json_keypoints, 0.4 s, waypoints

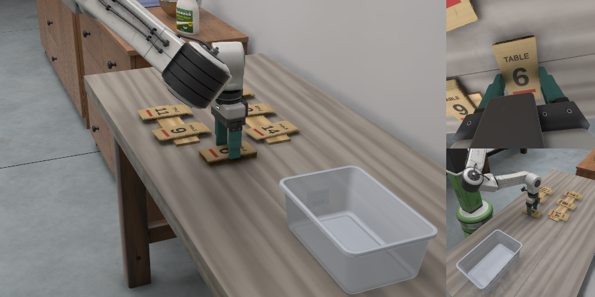R 676 -20 828, 0 0 -100, 0 -100 0, 65. Base. Camera 112 -1283 1498, 36 82 -44, 92 -40 0
{"arm": {"points": [675.4, -20.2, 948.4, 675.7, 22.7, 828.5, 675.6, -62.7, 828.4]}, "base": [0.0, 0.0, 0.000]}

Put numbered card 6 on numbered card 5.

{"arm": {"points": [676.0, -20.3, 947.9, 676.4, 27.8, 827.9, 676.2, -68.6, 828.0]}, "base": [0.4, -0.3, 0.001]}
